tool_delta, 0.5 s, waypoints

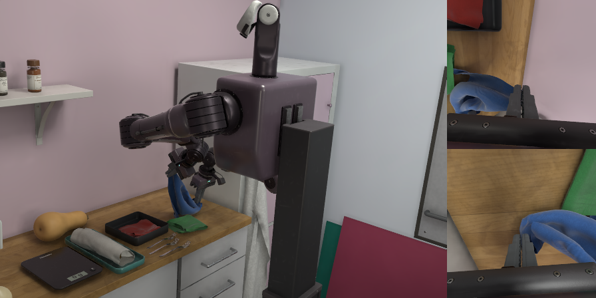R -63 775 1916, -23 96 15, -61 -2 -80, 2. L -174 627 1806, -53 63 56, -51 -77 38, 2. Base. Camera 1708, 2 27 96, 100 -6 0

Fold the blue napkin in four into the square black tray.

R483495467504492500501 L537495513500500500501 B500500500
